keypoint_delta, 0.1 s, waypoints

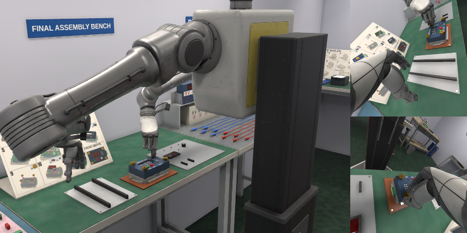R -89 545 1333, 0 100 0, 10 0 -99, 6, tips 16 35 134, 17 66 135, 7 47 71, -11 45 63. L -329 504 1074, 0 100 0, -3 0 -100, 84, tips 11 -1 133, 26 -101 135, 7 -101 135, -11 -43 71. Base. Camera 1418, 0 28 96, 100 0 0

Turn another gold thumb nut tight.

R500499500490501502510501499t500500500i500501500m500500500r500500500 L500500500499500494499501503t500501500i500500500m500500500r500500500 B500500500
